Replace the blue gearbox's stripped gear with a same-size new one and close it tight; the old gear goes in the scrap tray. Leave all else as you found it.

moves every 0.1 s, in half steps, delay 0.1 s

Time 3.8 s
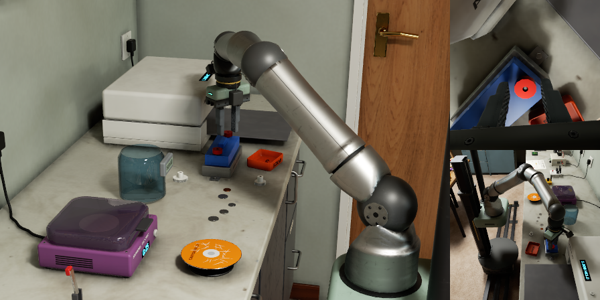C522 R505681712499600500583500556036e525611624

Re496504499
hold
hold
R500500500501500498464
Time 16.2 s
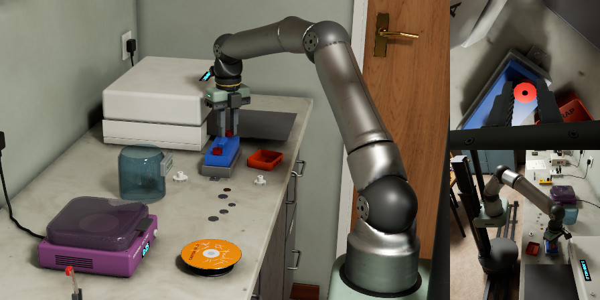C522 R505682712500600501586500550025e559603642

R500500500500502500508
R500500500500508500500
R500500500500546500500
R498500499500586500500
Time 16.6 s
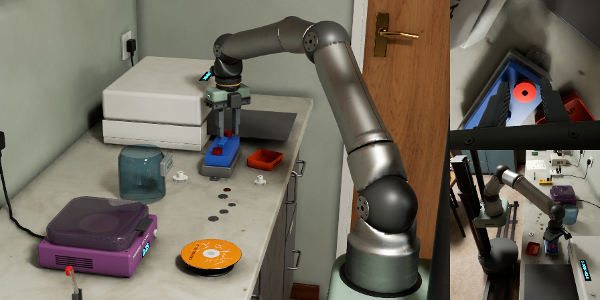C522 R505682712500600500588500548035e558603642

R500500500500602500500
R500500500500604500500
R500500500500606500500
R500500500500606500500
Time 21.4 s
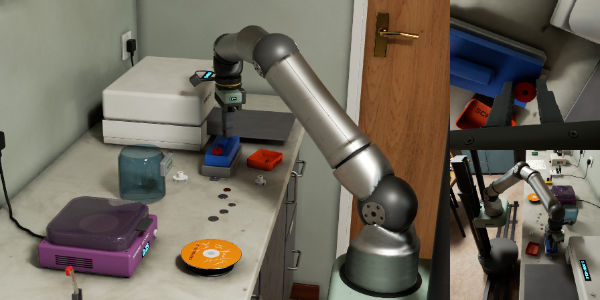C522 R505682712500600500466500594025e530607627

R499500502500394500500
R499500502500394500500
R499500502500394500500
R499500502500394500500
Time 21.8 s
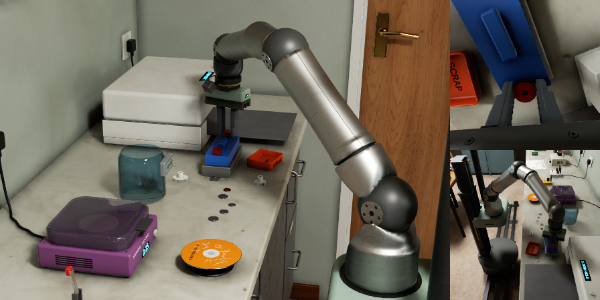C522 R505682712500600500408500539025e535605629

R499500502500394500500
R499500502500396500500
R499500502500394500500
R499500502500394500500
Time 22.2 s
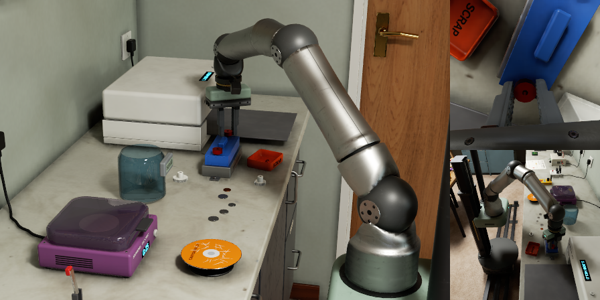C522 R505682712500600500409500459025e540603631

R499500502500394500500
R499500502500394500500
R499500502500394500500
R497500501500394500500
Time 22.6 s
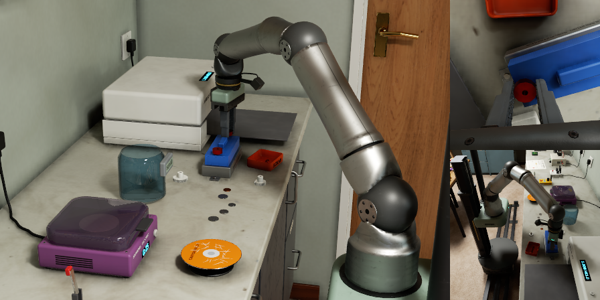C522 R505682712500600500468500405025e545602634

R497500501500396500500
R497500501500394500500
R497500501500394500500
R497500501500394500500
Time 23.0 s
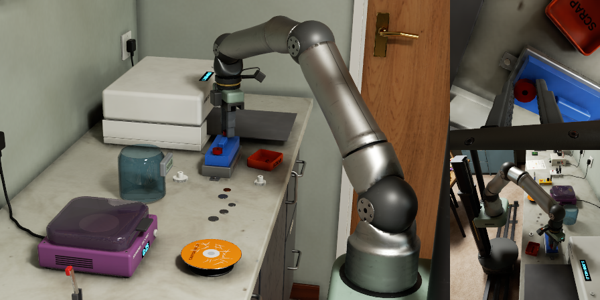C522 R505682712500600500547500412025e550602636

R497500501499394502500
R498500499499394502500
R498500499500394500500
R498500499500394500500
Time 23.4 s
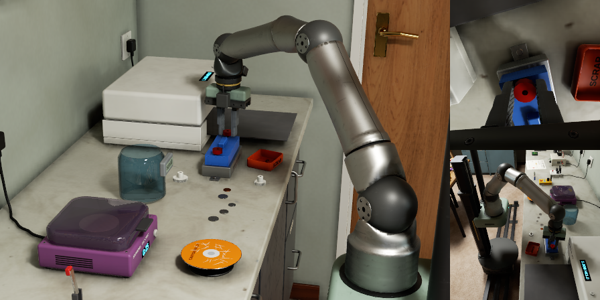C522 R505682712500600500597500474025e554602639

R498500499499394502500
R500500500499402502500
R500500500500440500500
R500500500500480500500
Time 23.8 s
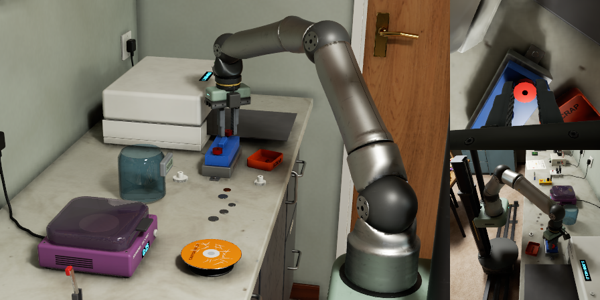C522 R505682712500600501589500546025e559603642

hold
hold
R500500500500500500510
R500500500500500500508
hold
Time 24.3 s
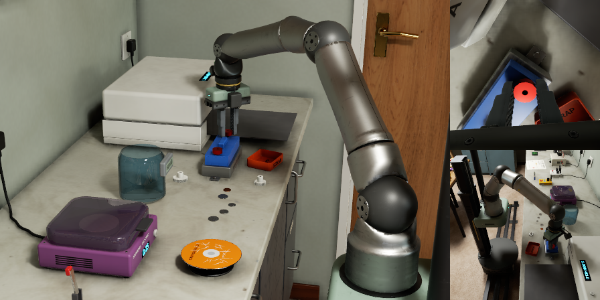C522 R505682712500600501587500550026e559603642

hold
R500500500500524500500
R500500500500568500500
R498500499499598502500
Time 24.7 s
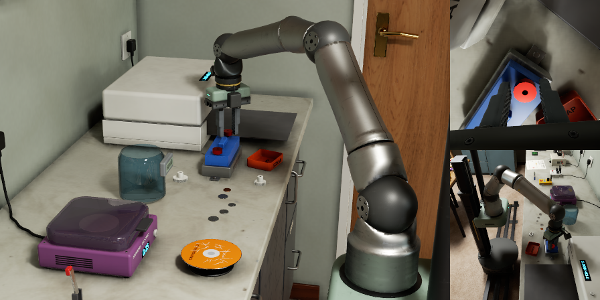C522 R505682712500600501590500543033e559603642

R500500500500606500500
R500500500500606500500
R500500500500606500500
R502500501500606500500
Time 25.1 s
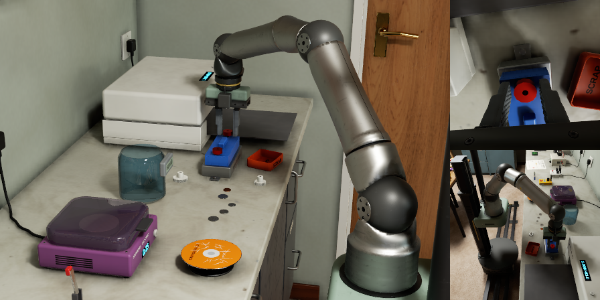C522 R505682712500600500594500467033e554602639

R500500500500606500500
R500500500500604500500
R500500500500604500500
R500500500500606500500
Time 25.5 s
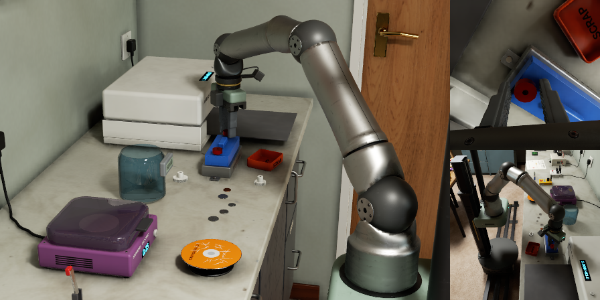C522 R505682712500600500540500409033e550602636

R500500500500606500500
R500500500500606500500
R500500500500606500500e473506487
R500500500500606500500
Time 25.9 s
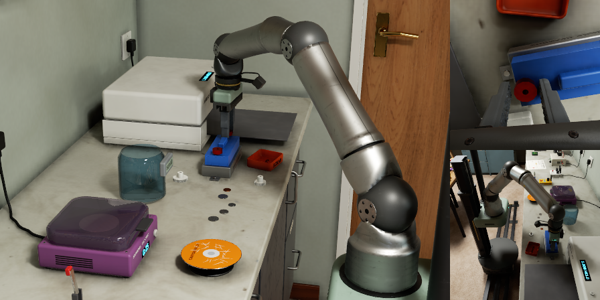C522 R505682712500600501461501408033e545602634

R498500499500606500500
R500500500500606500500
R500502500500606500500
R500500500500604500500
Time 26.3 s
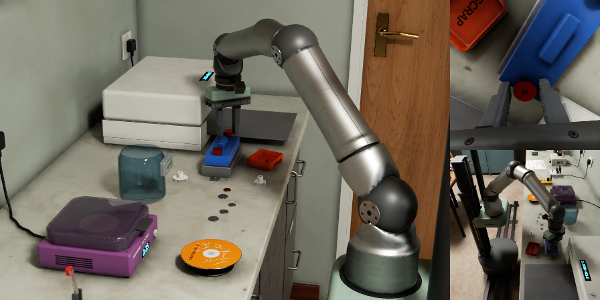C522 R505682712500600501406500467033e540603631

R500500500500606500500
R500500500500606500500
R500500500500606500500
R500500500500606500500
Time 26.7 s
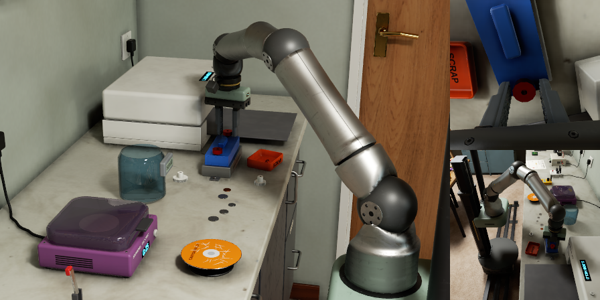C522 R505682712500600500411500546033e535605629

R500502500500606500500
R500500500500606500500
R500500500502606501500
R502500501502604501500
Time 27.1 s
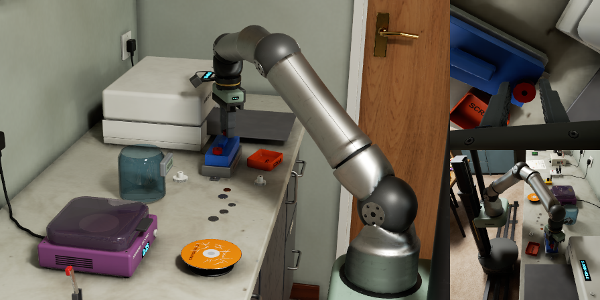C522 R505682712500600500473500596033e531607627

R500500500500604500500
R500500500500606500500
R500502500500606500500
R500500500500606500500
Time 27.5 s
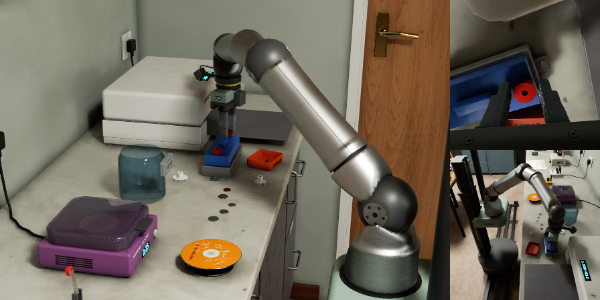C522 R505682712500600500552500585033e526610625

R500500500500606500500e475520492
R500500500500582500500
R500500500500538500500
hold
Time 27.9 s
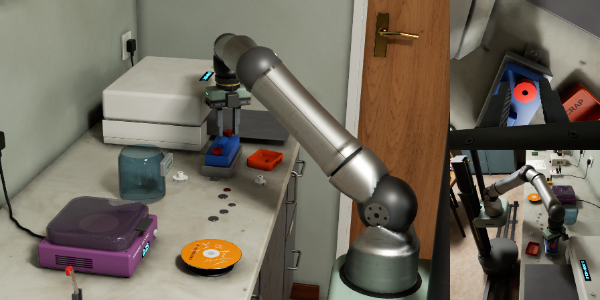C522 R505682712500600500596500528033e522614624

hold
R500502500500498500467
hold
R500500500
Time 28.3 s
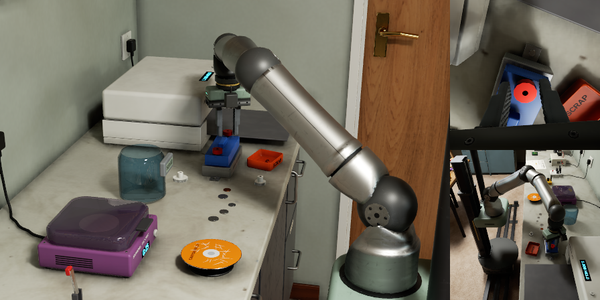C522 R505682712500600500597500524028e521614624

hold
R500500500500476500500
R500500500500432500500
R500498500500404500500
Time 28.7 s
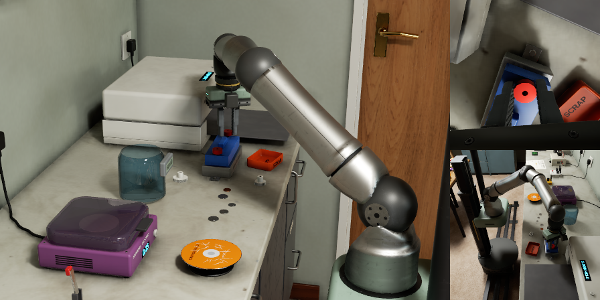C522 R505682712500600500595500531025e522613624

R500498500500396500500
R500498500500394500500
R500498500500394500500
R500498500500394500500
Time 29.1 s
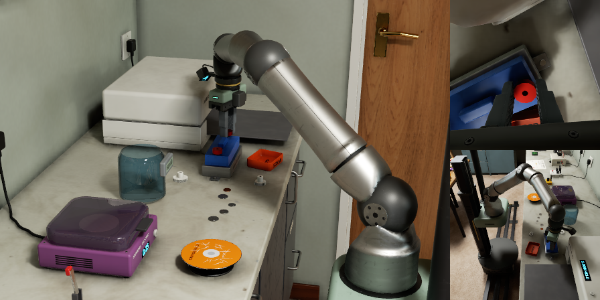C522 R505682712500600500546500589025e526610625

R500498500500394500500
R502498501500394500500
R502498501500394500500
R501498503500394500500
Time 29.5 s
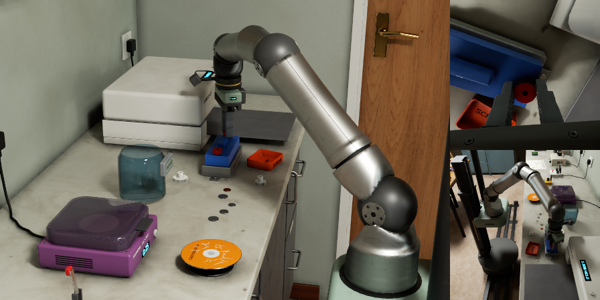C522 R505682712500600500466500594025e532607627

R499498502500394500500
R499498502500394500500
R499496502500394500500e515494507
R499496502500394500500
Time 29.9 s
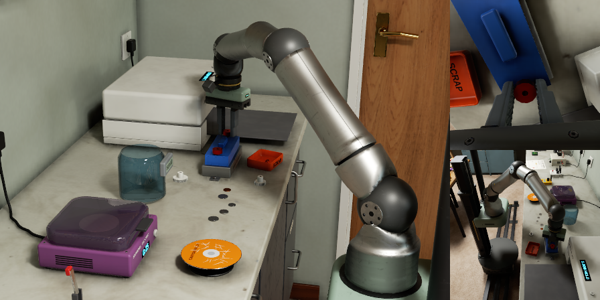C522 R505682712500600500408500539025e537604629

R499496502500394500500
R499496502500394500500
R499496502500394500500
R499496502500394500500
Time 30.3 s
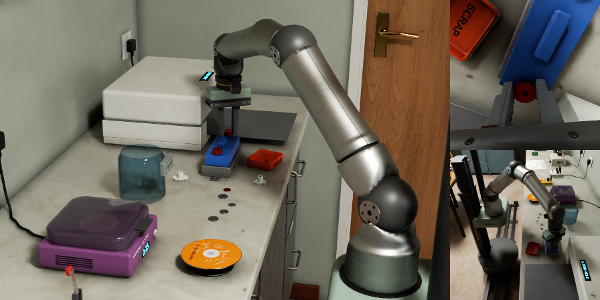C522 R505682712500600500409500459025e540603631

R499496502500394500500
R497496501500394500500
R497496501500394500500
R497494501499394502500
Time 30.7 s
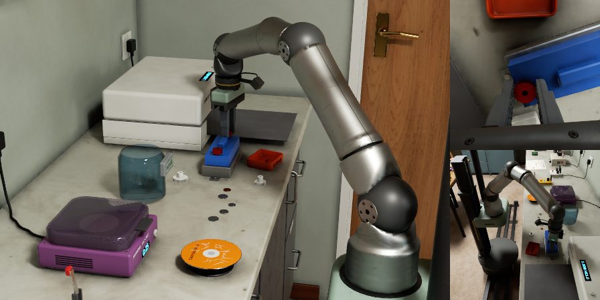C522 R505682712501600500468500405025e545602634

R497494501499394502500
R497494501499394502500
R497494501499394502500
R498494499500394500500
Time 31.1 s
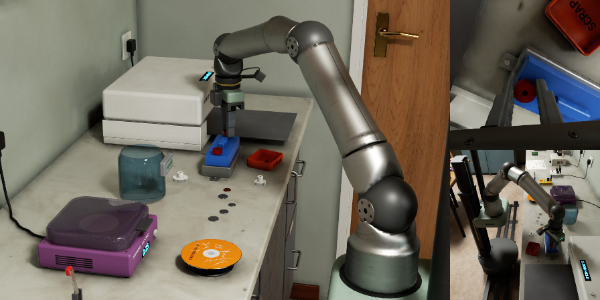C522 R505682712500600500547500412025e550602636

R498494499500394500500
R498494499499394502500
R498494499499394502500
R500494500500394500500
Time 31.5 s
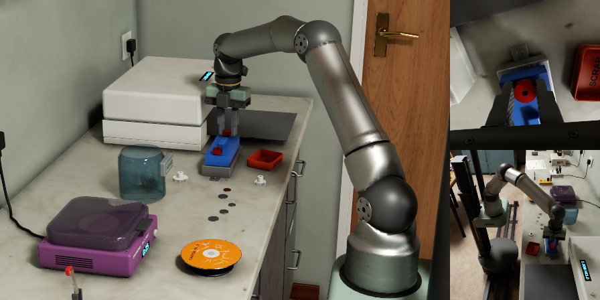C522 R505681712500600500597500474025e554602639

R500502500500394500500
R500502500500420500500
R500500500500464500500
hold
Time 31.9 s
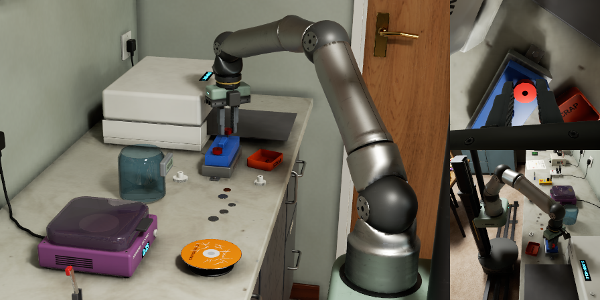C522 R505681712500600501589500546025e558603641

hold
R501482498498530499500
R502466501498562499500
R516462509500586500500
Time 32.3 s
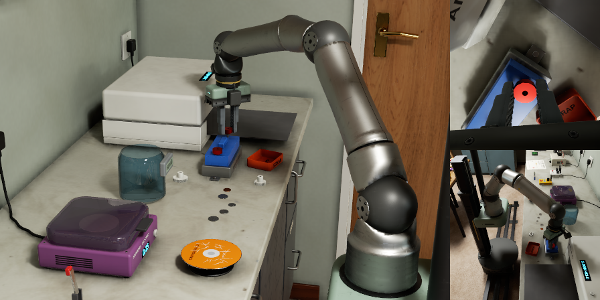C522 R505679712500600500591500541025e558603641

R530468516500602500500
R541482522500608500500
R547500524500608500500
R545516523500608500500
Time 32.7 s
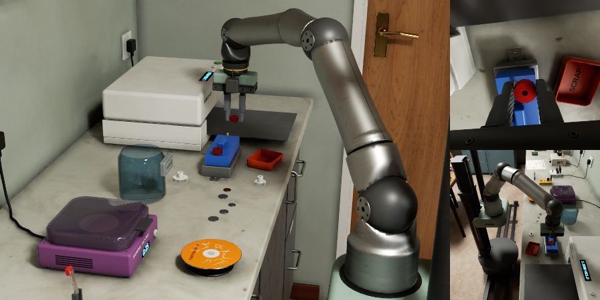C522 R511672716500600500595500469025e557601639

R537530521501610498500
R528544518501610498500
R523550514500608500500
R516552508500608500500
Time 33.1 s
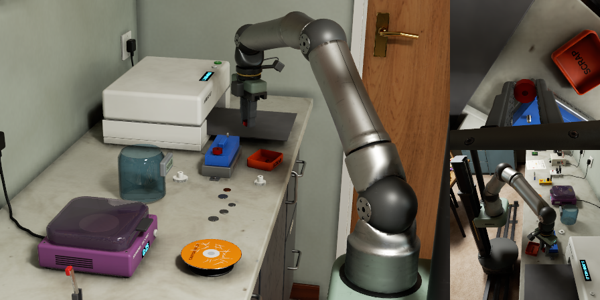C522 R520679720500600500539500408025e556602639

R511554506500610500500
R508554503500610500500
R504552501500604500500
R500538500500578500500
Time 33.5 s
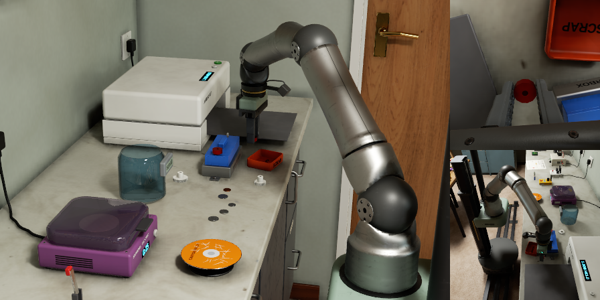C522 R522691722500600500457500410025e551605640

R500526500500550500500
R502512501500524500500
R500502500500506500500
hold
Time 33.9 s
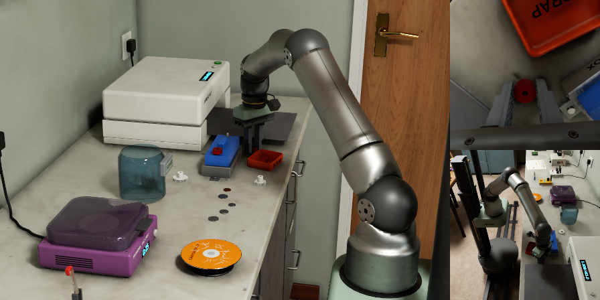C522 R523697722500600500424500435025e548607641

hold
R500502500500500500511
hold
hold
hold
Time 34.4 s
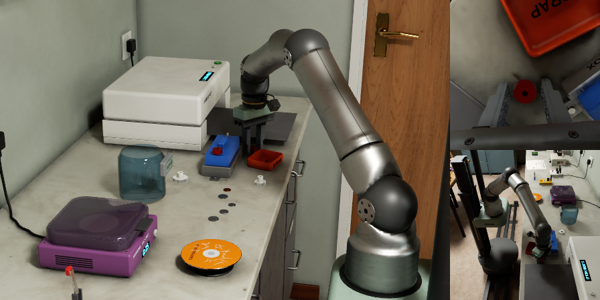C522 R523697722500600500423500436036e548607641

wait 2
R500476500500528500500
R498450499500558500500
R497430497500580500500
R496420492500594500500
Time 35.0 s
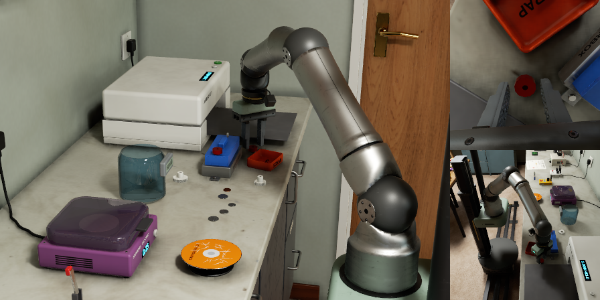C522 R522692722500600500411500454036e547606639

R487422477500600500500
R475432460500602500500
R468450443500604500500
R463462433500602500500
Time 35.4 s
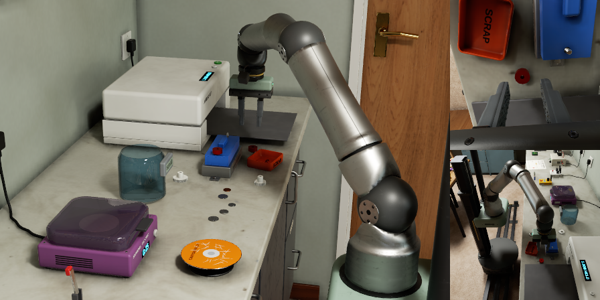C522 R519675717500600500404500527036e543601631

R459478427500602500500
R456490424498602499500e468480432
R456500424498602499500
R456510424500604500500
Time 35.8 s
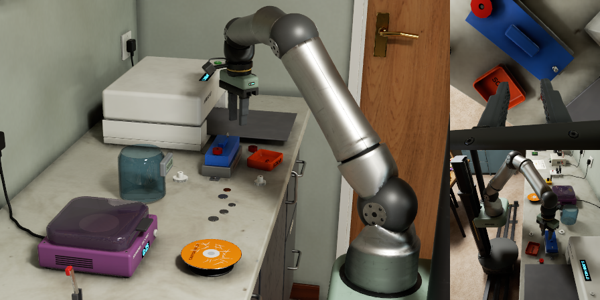C522 R510669701500600500452500588036e538594616

R459520427500604500500
R463526435500602500500
R473534453500602500500
R484540472500598500500
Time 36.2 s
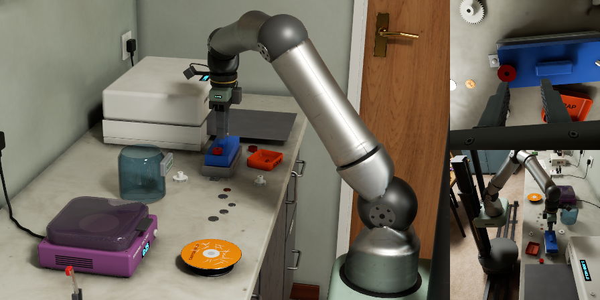C522 R501673685500600500529500596036e531592602

R493540489500576500500
R497536497500548500500
R500522500500524500500
hold
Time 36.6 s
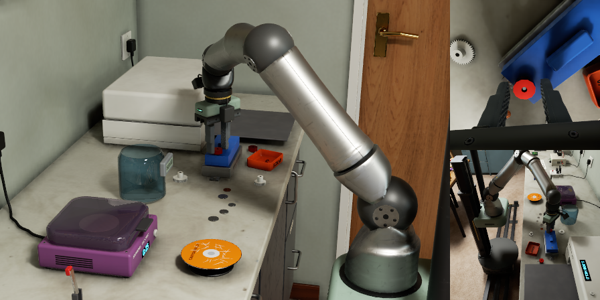C522 R499682681500600500577500564036e525596598

hold
hold
R500500500500500500464
hold
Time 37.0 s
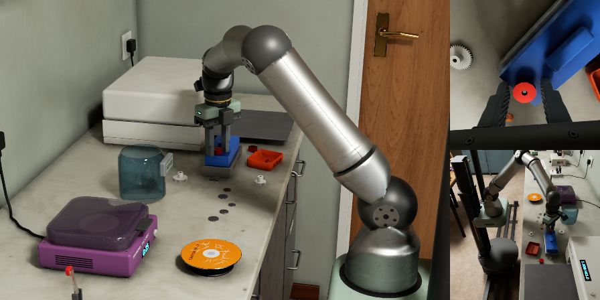C522 R499683681500600501579500562035e524597598

hold
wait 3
R500500500500452500500
R500500500500406500500
R500500500498392499500
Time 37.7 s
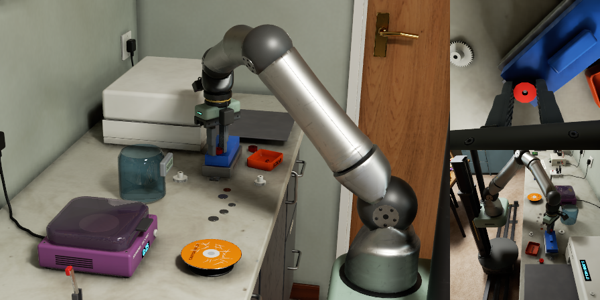C522 R499683681500600501569500573025e525596599

R500500500498392499500
R500500500500392500500
R500500500500392500500
R500500500500392500500
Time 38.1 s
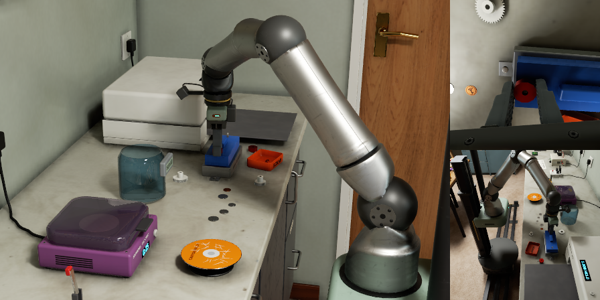C522 R499683681500600500493500600025e532592602

R500500500500392500500
R500500500498392499500
R500500500498392499500
R500500500500392500500
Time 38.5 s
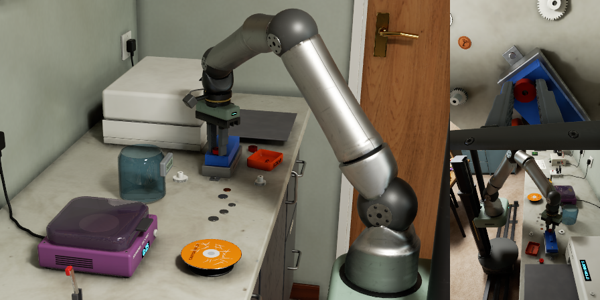C522 R499683681500600501421500561025e537590606

R500500500500392500500
R500500500498392499500
R500500500498392499500
R500500500500392500500
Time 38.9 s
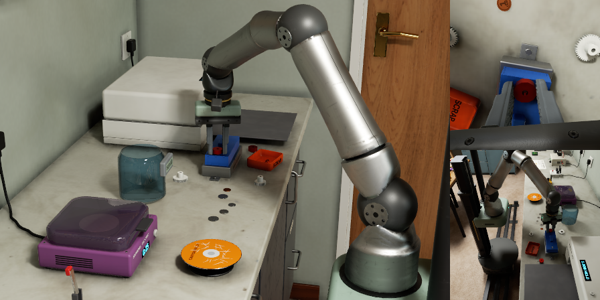C522 R499683681500600500402500482025e542588610

R500500500500390500500
R500500500500392500500
R500500500500392500500
R500500500500392500500
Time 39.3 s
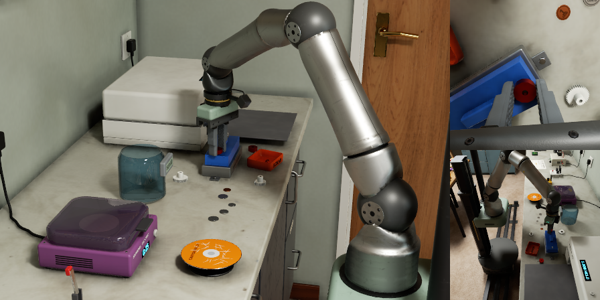C522 R499682681500600500448500415025e547588613

R500500500500392500500
R500498500500392500500
R500498500500392500500
R500498500500392500500
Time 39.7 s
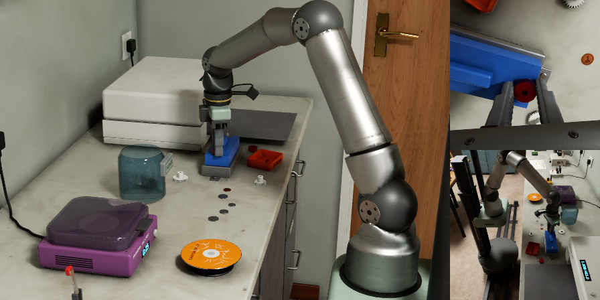C522 R499682681500600500528500404025e551587616

R500498500500392500500
R500498500500392500500
R500498500500392500500
R500498500500392500500
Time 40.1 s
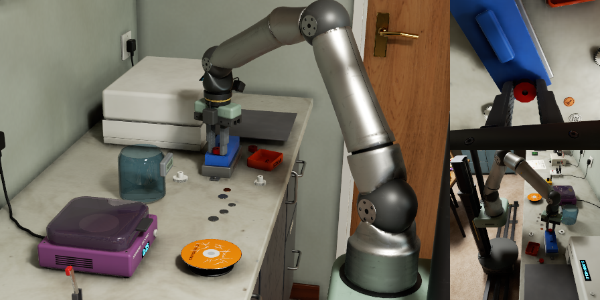C522 R499682681500600500590500457025e555588619

R500498500500392500500
R500498500500390500500
R500498500500400500500
R500498500500438500500
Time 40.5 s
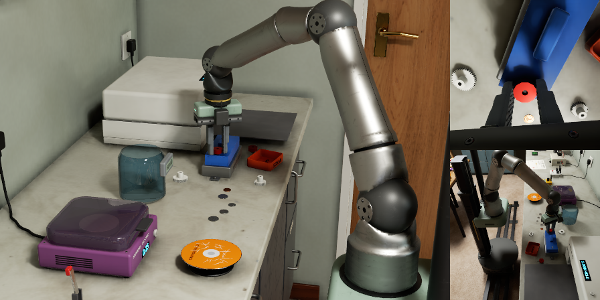C522 R499682681500600500592500538025e559588623

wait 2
R500498500500500500500
hold
R500498500500500500510
R500498500500500500508
hold
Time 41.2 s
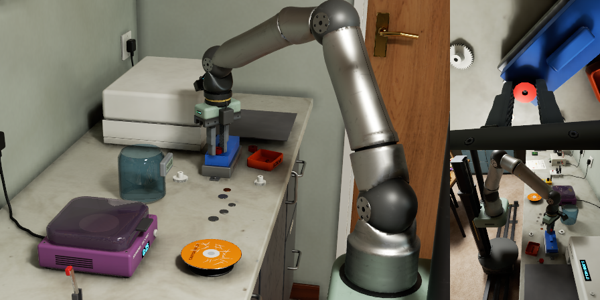C522 R499682681500600500578500562025e560588624

hold
hold
hold
R500502500500508500500
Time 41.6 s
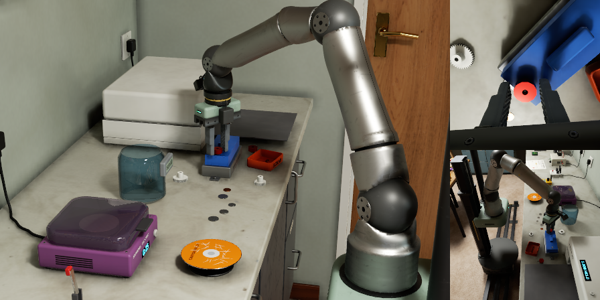C522 R499682681500600500578500562033e560588624

R500502500500546500500
R500500500500586500500
R500500500500602500500
R500500500500606500500
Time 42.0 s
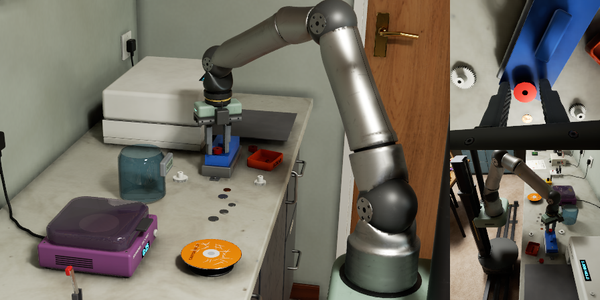C522 R499682681500600500598500522033e558588622

R500500500500606500500
R500500500500606500500
R500500500500606500500
R500500500500606500500
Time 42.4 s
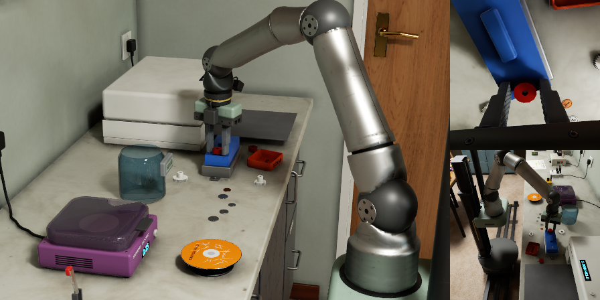C522 R499682681500600500582500443033e554588619

R500500500500606500500
R500500500500606500500
R500500500500604500500
R500500500500606500500
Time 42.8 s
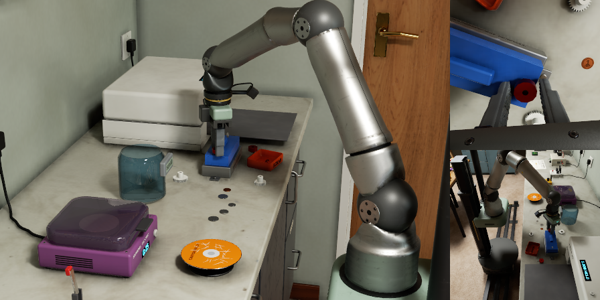C522 R499682681500600500515500401033e551587616

R500500500500606500500
R500500500500606500500
R500500500500606500500
R500500500500606500500
